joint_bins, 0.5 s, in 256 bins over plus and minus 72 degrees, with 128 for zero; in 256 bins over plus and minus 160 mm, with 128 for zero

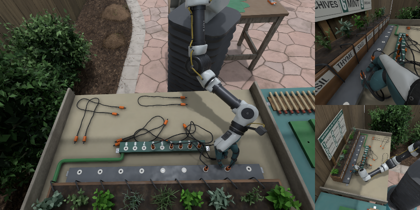R joints 18 23 62 -30 -75 144, 469 -582 55, 52 -39 -76, -62 -78 -2, 16, tips 15 25 124, 15 69 125, 7 44 71, -10 40 65, -22 40 57. Torso joints 455. Base. Camera 382 -882 758, -39 41 -83, 77 64 -4

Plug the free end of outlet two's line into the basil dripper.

110 142 176 155 93 109 43 128 129 128 128 128 128 128 128 130 128 128 129 128 128 130 128 128 128 128
